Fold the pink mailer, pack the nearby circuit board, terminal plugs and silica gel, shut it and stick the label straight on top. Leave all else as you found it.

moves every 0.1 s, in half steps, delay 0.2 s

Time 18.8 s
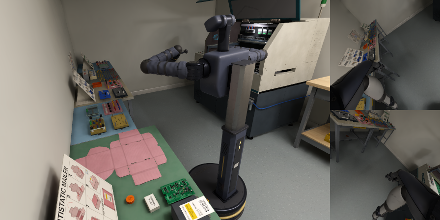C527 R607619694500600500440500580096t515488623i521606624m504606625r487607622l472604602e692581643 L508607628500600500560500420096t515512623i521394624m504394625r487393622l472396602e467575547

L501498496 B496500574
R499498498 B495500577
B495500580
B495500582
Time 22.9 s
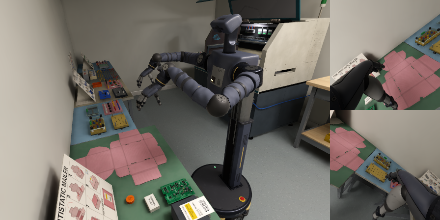C527 R461619589500600500406500466096t515488623i521606624m504606625r487607622l472604602e538581656 L471608468493599509595504531096t515512623i521394624m504394625r487393622l472396602e552592419

L434598399497494499500e506580532
L454622397496494495500e510578532
L477636402495494491500e514572531
L498642410494494487500e516566531
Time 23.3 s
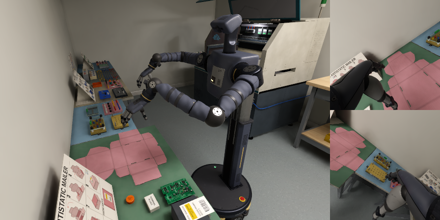C527 R460619589500600500406500466096t515488623i521606624m504606625r487607622l472604602e538581656 L454626448493599509594504534096t515512623i521394624m504394625r487393622l472396602e553608426

L513636424493496485500e517558528
L523620442493498485500e516546524
L524594459494498489500e514534518
L519562475496500493500e510522511
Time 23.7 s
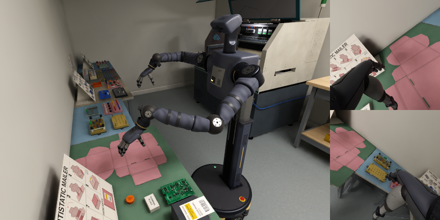C527 R461619589500600500406500466096t515488623i521606624m504606625r487607622l472604602e538581656 L455656430503600506593495537096t515512623i521394624m504394625r487393622l472396602e556620432

L511530488
L503508497
hold
hold
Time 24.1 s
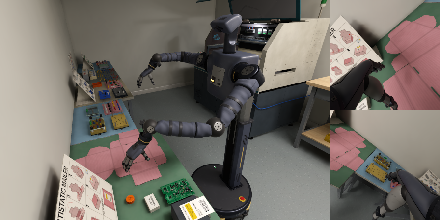C527 R461619589500600500406500466096t515488623i521606624m504606625r487607622l472604602e538581656 L458667425508600503593492537096t515512623i521394624m504394625r487393622l472396602e557623433

hold
R499500498
R500502494496502499500
R498502488489506497500
R496504480482510497500
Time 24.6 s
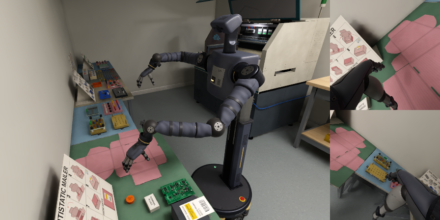C527 R460619589500600500406500466096t515488623i521606624m504606625r487607622l472604602e538581656 L458667425508600503593492537096t515512623i521394624m504394625r487393622l472396602e557623433

R494506475477514495500
R494506468472516492500
R492506461468518491500
R490506457463522489500
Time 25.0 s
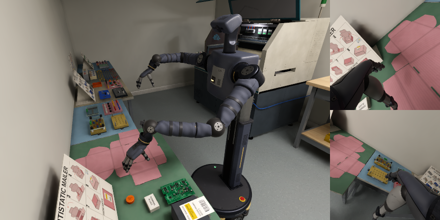C527 R460620584503599485403499475096t515488623i521606624m504606625r487607622l472604602e537584655 L458667425508600503592492537096t515512623i521394624m504394625r487393622l472396602e557623433

R489504453457524484500
R488502449452526482500e491528490
R487502445447530479500e490528489
R484498444444532476500e492534488
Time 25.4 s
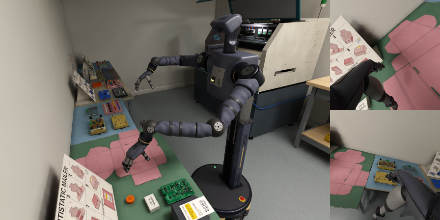C527 R457621573507589455400504491096t515488623i521606624m504606625r487607622l472604602e534591653 L458667425508600503592492537096t515512623i521394624m504394625r487393622l472396602e557623433

R482496443440534471500e491540484
R480494445437534468500e489542480
R479494448433536463500e491544480
R476492451430536458500e493546477
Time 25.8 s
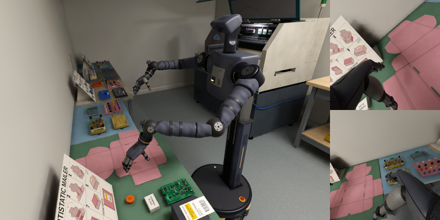C527 R454619559507560420404525510096t515488623i521606624m504606625r487607622l472604602e532599649 L458667425508600503592492537096t515512623i521394624m504394625r487393622l472396602e557623433

R473490456428536454500e495546477
R473492460427536450500e493548471
R472494465423534445500e497550470
R469498470422532441500e498550467
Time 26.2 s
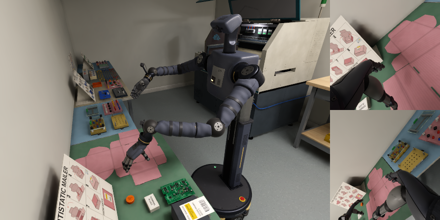C527 R448615548494510401421561511096t515488623i521606624m504606625r487607622l472604602e531610644 L458667425508600503592492537096t515512623i521394624m504394625r487393622l472396602e557623433

R469504476422530439500e498548467
R469510481421528437500e499548465
R469514483420526435500e502548461
R472520486420524435500e504546461
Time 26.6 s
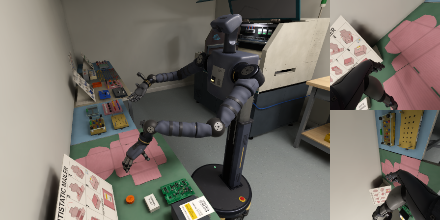C527 R440614542464462415456587480096t515488623i521606624m504606625r487607622l472604602e530621636 L458668425508600503592492537096t515512623i521394624m504394625r487393622l472396602e557624433

R477528486418522436500e506546460
R479536488418518436500e508544460
R482540489421516437500e508540460
R486542488422514439500e510538459
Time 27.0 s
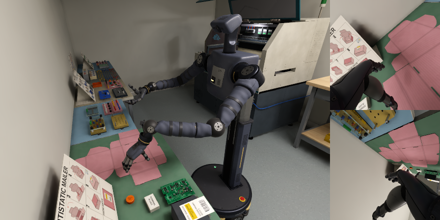C527 R432618540428448454490573433096t515488623i521606624m504606625r487607622l472604602e531631627 L458667425508600503592492537096t515512623i521394624m504394625r487393622l472396602e557623433

R489546485422512441500e512536458
R493548483423512443500e512534458
R496548482426510446500e512532460
R500548481428510452500e513528462
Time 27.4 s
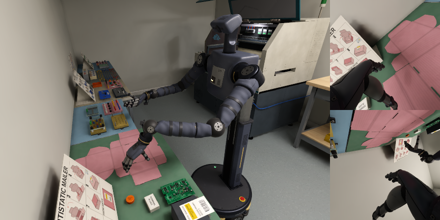C527 R428629539405470488505523403096t515488623i521606624m504606625r487607622l472604602e534639618 L458667425508600503592492537096t515512623i521394624m504394625r487393622l472396602e557623433

R502546480431510455500e513526462
R506542479434508458500e514524464
R508542479440508463500e514520466
R510538478445508465500e513518469
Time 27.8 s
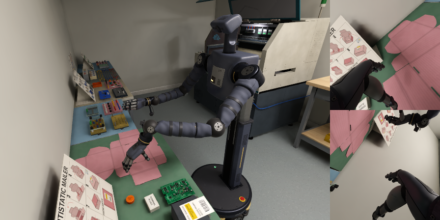C527 R428640535400505503496468405096t515488623i521606624m504606625r487607622l472604602e536645610 L458667425508600503592492537096t515512623i521394624m504394625r487393622l472396602e557624433

R508534480448506468500e514516470
R509530482453506473500e512514473
R508524485459508477500e509512476
R508522487465506482500e508510480
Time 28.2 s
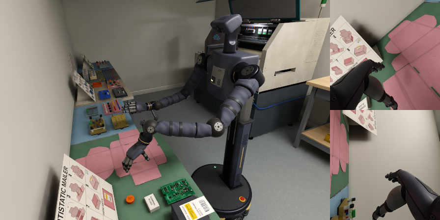C527 R430649530405531501479436426096t515488623i521606624m504606625r487607622l472604602e539648603 L458667425508600503592492537096t515512623i521394624m504394625r487393622l472396602e557623433

R508518487470504484500e507508483
R507514489477504486500e506506486
R504512492482504491500e505504488
R503508495488502495500
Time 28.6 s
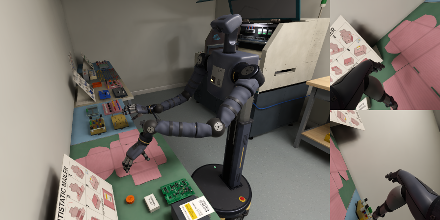C527 R432654527410543495466423446096t515488623i521606624m504606625r487607622l472604602e541650599 L458667425508600503592492537096t515512623i521394624m504394625r487393622l472396602e557623433

R501504497495502497500
hold
R500500500500500500500
hold
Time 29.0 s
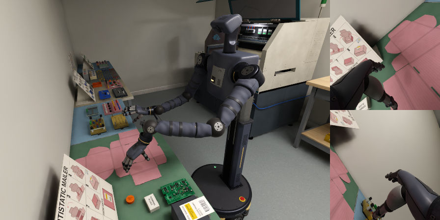C527 R432656526412546493462421453096t515488623i521606624m504606625r487607622l472604602e541651598 L458667425508600503592492537096t515512623i521394624m504394625r487393622l472396602e557623433

hold
R500500500501500496500
R497500499501502489500
R492502496501502483500
